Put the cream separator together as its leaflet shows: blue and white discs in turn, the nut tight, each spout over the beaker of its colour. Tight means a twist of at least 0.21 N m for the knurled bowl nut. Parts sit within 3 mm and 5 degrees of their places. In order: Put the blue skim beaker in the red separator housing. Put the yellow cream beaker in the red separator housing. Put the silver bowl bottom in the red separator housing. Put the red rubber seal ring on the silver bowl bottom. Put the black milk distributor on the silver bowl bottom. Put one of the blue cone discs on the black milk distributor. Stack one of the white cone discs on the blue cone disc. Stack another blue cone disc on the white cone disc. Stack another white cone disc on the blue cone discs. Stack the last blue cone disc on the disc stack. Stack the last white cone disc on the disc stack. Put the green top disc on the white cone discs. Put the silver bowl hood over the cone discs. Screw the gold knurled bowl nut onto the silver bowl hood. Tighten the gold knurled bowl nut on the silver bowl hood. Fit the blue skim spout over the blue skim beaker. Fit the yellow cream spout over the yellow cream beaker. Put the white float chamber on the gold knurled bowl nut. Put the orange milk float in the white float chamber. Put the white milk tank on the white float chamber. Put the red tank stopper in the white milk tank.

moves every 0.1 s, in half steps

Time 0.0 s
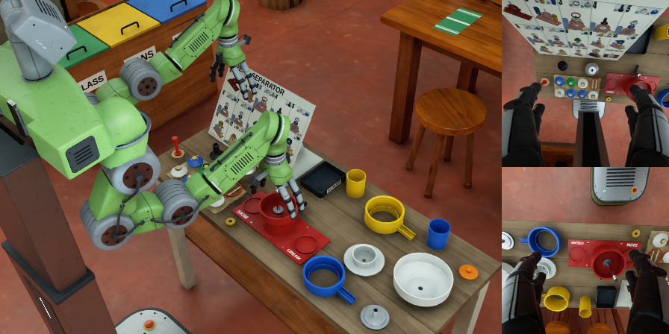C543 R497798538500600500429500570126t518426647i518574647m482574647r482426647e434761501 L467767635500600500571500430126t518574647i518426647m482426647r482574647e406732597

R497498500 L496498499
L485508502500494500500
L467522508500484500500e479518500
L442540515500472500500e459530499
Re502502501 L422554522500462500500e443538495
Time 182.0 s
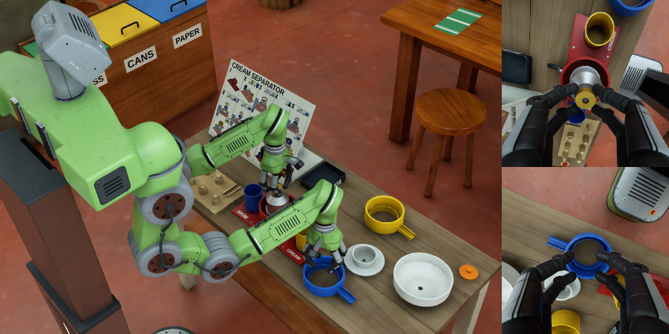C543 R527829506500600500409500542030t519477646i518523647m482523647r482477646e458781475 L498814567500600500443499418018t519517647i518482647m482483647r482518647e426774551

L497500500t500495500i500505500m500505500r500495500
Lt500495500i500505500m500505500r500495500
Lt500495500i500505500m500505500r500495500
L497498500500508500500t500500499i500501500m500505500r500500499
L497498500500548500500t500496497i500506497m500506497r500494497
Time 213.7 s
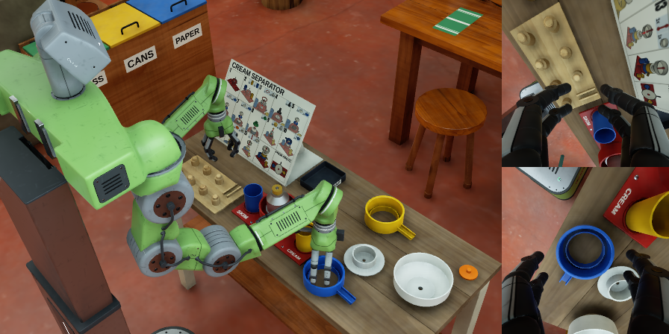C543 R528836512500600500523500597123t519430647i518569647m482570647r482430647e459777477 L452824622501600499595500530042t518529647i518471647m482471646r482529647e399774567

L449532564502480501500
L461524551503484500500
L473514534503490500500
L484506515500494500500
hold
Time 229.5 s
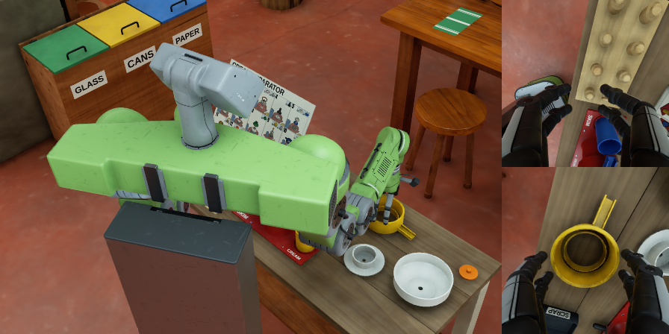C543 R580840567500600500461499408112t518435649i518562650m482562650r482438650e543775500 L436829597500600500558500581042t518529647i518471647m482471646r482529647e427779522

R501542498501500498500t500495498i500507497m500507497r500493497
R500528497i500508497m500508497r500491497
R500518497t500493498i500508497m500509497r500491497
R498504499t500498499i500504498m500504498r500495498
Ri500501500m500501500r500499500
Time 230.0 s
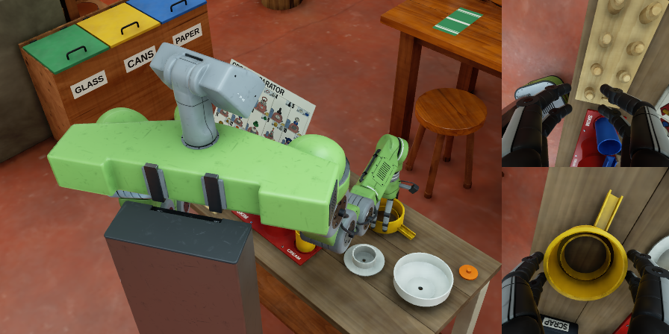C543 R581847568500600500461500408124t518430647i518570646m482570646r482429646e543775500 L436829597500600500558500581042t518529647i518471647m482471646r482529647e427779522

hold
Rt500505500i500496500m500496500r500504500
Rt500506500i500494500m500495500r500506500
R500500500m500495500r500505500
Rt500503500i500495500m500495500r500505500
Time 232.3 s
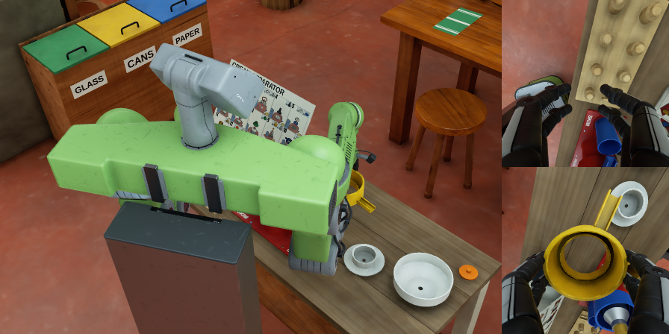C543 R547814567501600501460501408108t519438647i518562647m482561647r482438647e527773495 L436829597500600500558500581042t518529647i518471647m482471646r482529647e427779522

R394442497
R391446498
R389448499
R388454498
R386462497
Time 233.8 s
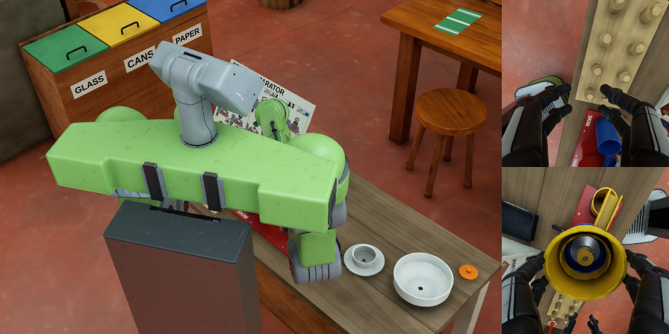C543 R497808567500600500461500408108t519438647i518562647m482561647r482438647e509762492 L436829597500600500558500581042t518529647i518471647m482471646r482529647e427779522

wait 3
R500498497
R500500497
R500508497
R501518498500502500500
R501520498
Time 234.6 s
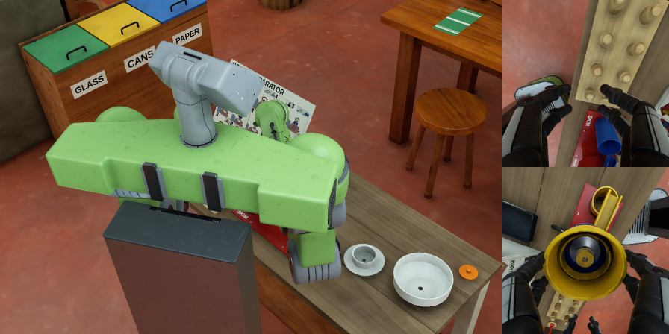C543 R497810567500600500460500408108t519438647i518562647m482561647r482438647e509763492 L436829597500600500558500581042t518529647i518471647m482471646r482529647e427779522

R501518498
R501514496r500525502
R501512496
hold
R501500498
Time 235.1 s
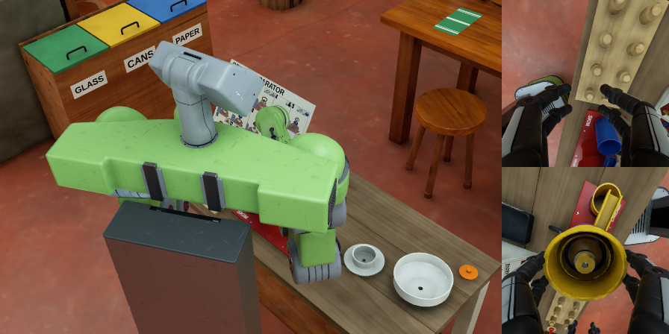C543 R497814567500600500460500408108t519438647i518562647m482561647r482438647e509765491 L436829597500600500558500581042t518529647i518471647m482471646r482529647e427779522

hold
hold
R500498497
hold
R501498496
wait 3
R501500498t500506501i500488502m500489502r500513502
Rt500501500i500500501m500500501r500500501
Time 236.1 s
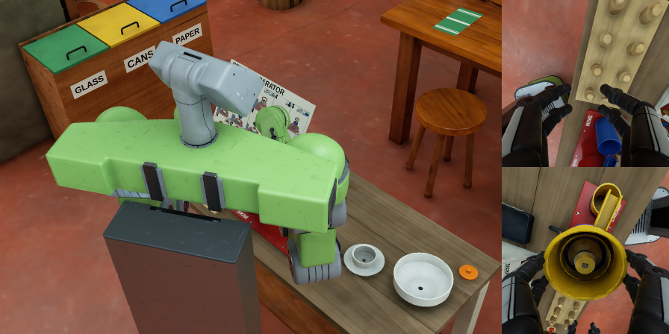C543 R498814567500600500460500408108t519438647i518562647m482561647r482438647e509766491 L436829597500600500558500581042t518529647i518471647m482471646r482529647e427779522

R500500497t500499500i500501500m500501500r500499500
Rt500498500i500501500m500501500r500499500
Rt500498500i500501500m500501500r500498500
R503494497t500498500i500502500m500502500r500498500
R503476497t500493500i500508500m500508500r500492500
R508456494i500507500
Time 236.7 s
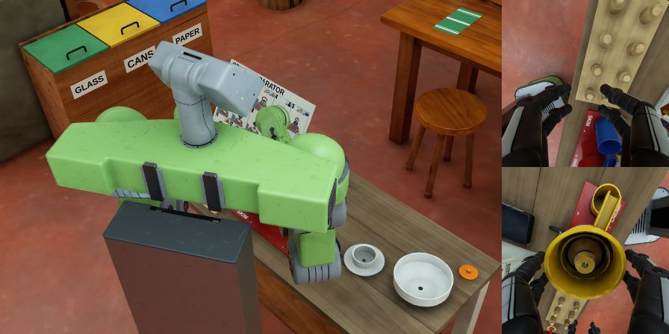C543 R498813566500600500460500408119t519432647i518567647m482567647r482432647e509765491 L436829597500600500558500581042t518529647i518471647m482471646r482529647e427779522

R524452481
R547464467
R573486452
R591508441
R601526436
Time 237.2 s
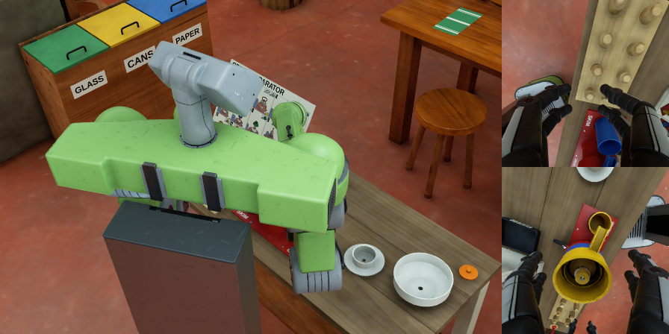C543 R509806560500600501460501408126t519428647i518572647m482572647r482427646e514764483 L436829597500600500558500581042t518529647i518471647m482471646r482529647e427779522

R599538438
R596546438
R594550438
R591552441500498500500
R591556441
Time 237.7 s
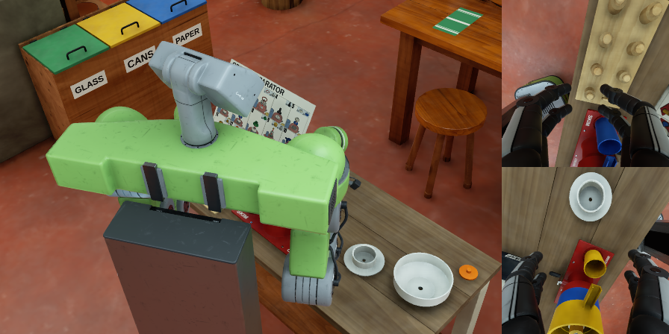C543 R536818543499600500460500408126t519428647i518572647m482572647r482427646e520773469 L436829597500600500558500581042t518529647i518471647m482471646r482529647e427779522

R588560441e508542467
R583562445e505544473 Le500494500
R576564449
R565560459500500497500
R545556470
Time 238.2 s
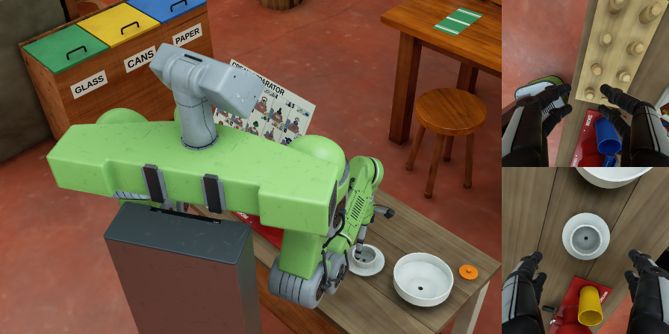C543 R556834530499600500461500408126t519428647i518572647m482572647r482427646e521782462 L436829597500600500558500581042t518529647i518471647m482471646r482529647e427778522

R526542483
R511520494
R503506497
hold
hold
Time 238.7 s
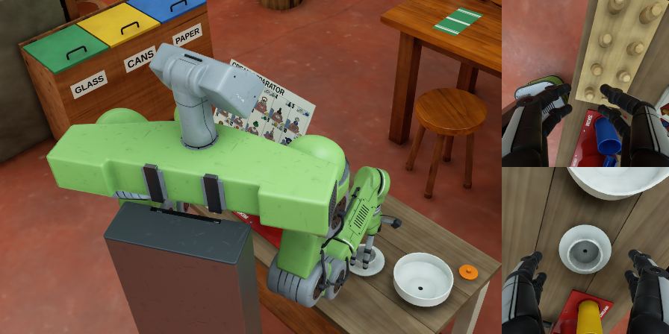C543 R560840528500600500461500408126t519428647i518572647m482572647r482427646e521785461 L436829597500600500558500581042t518529647i518471647m482471646r482529647e427778522

hold
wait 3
R498504499t500502499i500497500m500498499r500503500
R498508499t500508499i500491500m500492499r500509500
R501512498t500511500i500488500m500489500r500512500
R501510498t500511500i500489500m500488500r500512500
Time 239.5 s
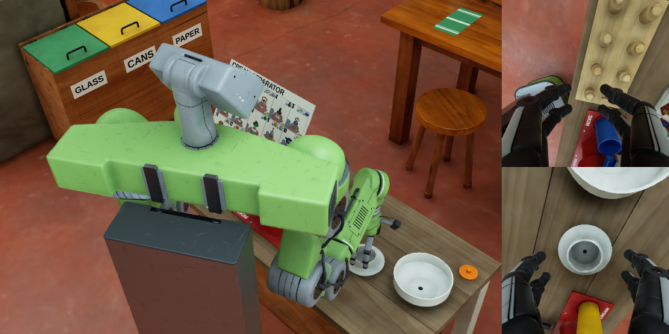C543 R560841528500600500461500408112t519436647i518563647m482564647r482436647e521785461 L436829597500600500558500581042t518529647i518471647m482471646r482529647e427778522

R498510499t500508500i500489500m500488500r500511500
R498510499t500505500i500489500m500488500r500512500
R500512500t500504500i500489500m500488500r500512500
R501510498t500506500i500490500m500495500r500510500
R500510500t500508500i500495500m500495500r500505500
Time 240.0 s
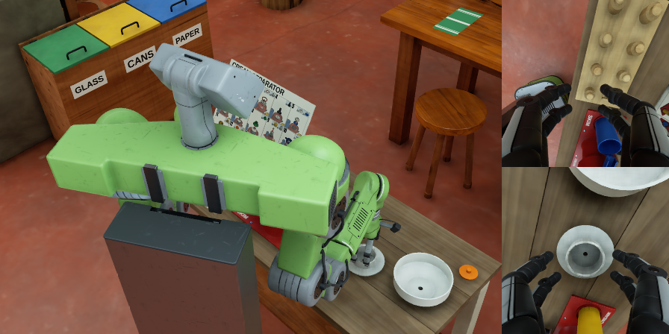C543 R560844528500600500461500408085t519446647i518547647m482547647r482453647e521786461 L436829597500600500558500581042t518529647i518471647m482471646r482529647e427778522

R498512499t500509500i500496500m500496500r500503500
R498520499t500501500i500495500m500494500r500506500
R500526497t500511500i500476497m500477497r500524497
R500528497t500501500i500500499m500499500r500499500
R500522497t500505500i500498500m500498500r500501500
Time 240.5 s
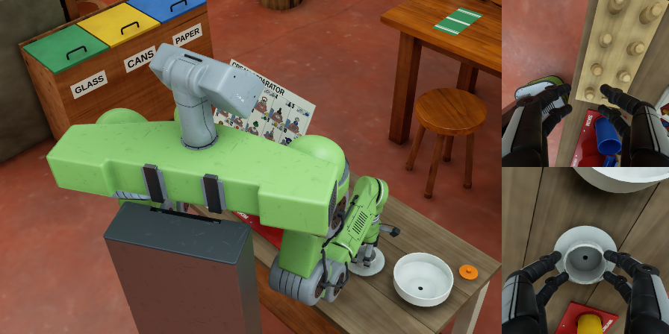C543 R560849528500600500461500408062t519457647i518535646m482536646r482465646e521787461 L436829597500600500558500581042t518529647i518471647m482471646r482529647e427778522

R498520496t500498500i500509501m500508501r500491501
Rr500493500
Ri500505500m500505500r500494500
Rr500499500
hold
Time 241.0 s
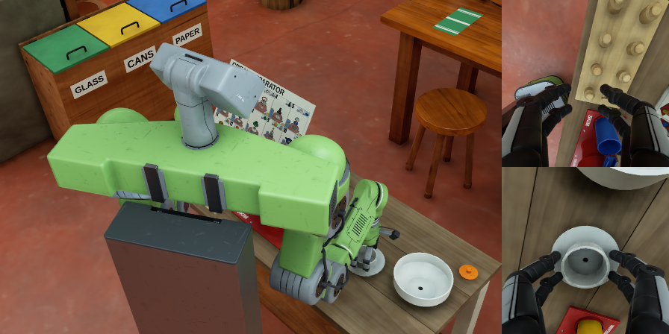C543 R560852528500600500461500408071t519456647i518544647m482544647r482455647e521788461 L436829597500600500558500581042t518529647i518471647m482471646r482529647e427778522

hold
R500500500t500505500i500495500m500495500r500505500
hold
Rt500505500i500495500m500495500r500505500
Rt500505500i500495500m500495500r500505500
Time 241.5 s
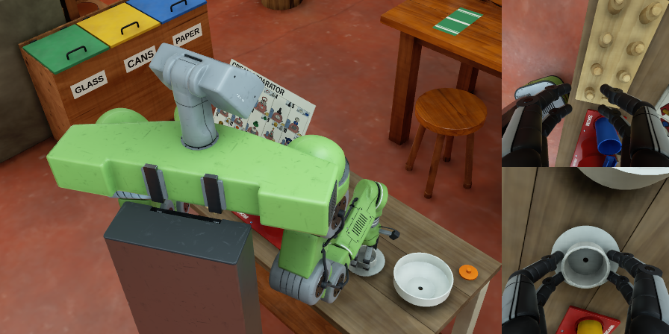C543 R560852528500600500461500408063t519461647i518540647m482540647r482460647e521788461 L436829597500600500558500581042t518529647i518471647m482471646r482529647e427778522

Rt500505500i500495500m500495500r500505500
Rt500500499i500499500m500499500r500505500
Rt500503499i500497499m500497499r500503499
Rt500509498i500488498m500488498r500511498
Rt500515497i500480496m500480496r500518496
Rt500516497i500478496m500478496r500521496
R498486499
